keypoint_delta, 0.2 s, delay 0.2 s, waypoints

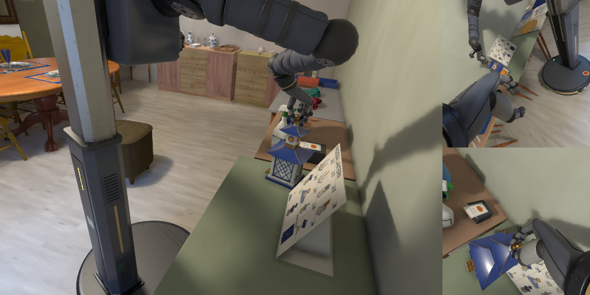R 303 344 911, 1 100 0, 100 -1 5, 9, tips 11 35 123, 23 56 124, 7 62 125, -10 43 56, -22 42 51. L -213 205 1270, 3 100 1, -50 1 86, 36, tips 15 -21 124, 24 -72 125, 6 -72 125, -10 -40 66, -22 -39 59. Base. Camera 607, 3 47 88, 100 -6 0

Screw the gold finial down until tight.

R500500499496500489504500507t499496500i500504500m498503500r500500500l501498502 L500500500500500500501500500t500500500i500500500m500500500r500500500l500500500 B500500500
